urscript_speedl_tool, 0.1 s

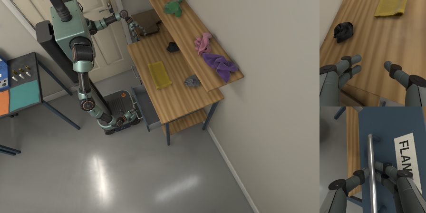R -307 1466 681, 51 53 68, 55 -81 21, 3, tips 0 -12 145, 12 10 147, -12 6 147. L -245 1227 1331, 56 74 -37, -79 33 -51, 44, tips 0 31 145, 12 -30 147, -12 -30 146. Base. Camera 2148, -6 90 44, 100 6 0

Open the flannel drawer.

speedl(in_tool([0.039, -0.054, -0.062, 0.00, 0.00, 0.00]), a=5) # right
rq_move(255) # right
set_thumb([0.000, 0.000, 0.000]) # right
set_index([0.000, 0.000, 0.000]) # right
set_middle([0.000, 0.000, 0.000]) # right
speedl(in_tool([0.000, 0.000, 0.000, 0.00, 0.00, 0.00]), a=5) # left
rq_move(165) # left
set_thumb([0.000, 0.000, 0.000]) # left
set_index([0.000, 0.000, 0.000]) # left
set_middle([0.000, 0.000, 0.000]) # left
set_base([0.000, 0.000, 0.00])
